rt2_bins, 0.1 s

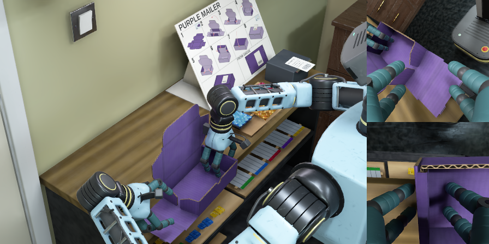R 468 -36 818, 0 0 -100, -15 99 0, 39, tips 18 -24 131, 19 30 132, -19 29 132, -19 -25 132. L 406 247 896, -14 -73 -67, -63 59 -51, 54, tips 19 33 131, 19 -37 131, -19 -39 131, -19 38 131. Base. Camera -275 907 1879, 54 -58 -61, -73 -69 1

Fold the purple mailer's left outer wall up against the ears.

0 128 128 128 128 128 128 166 128 128 128 128 127 128 128 127 128 128 128 128 124 127 126 128 106 120 177 128 128 128 128 131 128 128 130 128 128 125 128 128 128 128
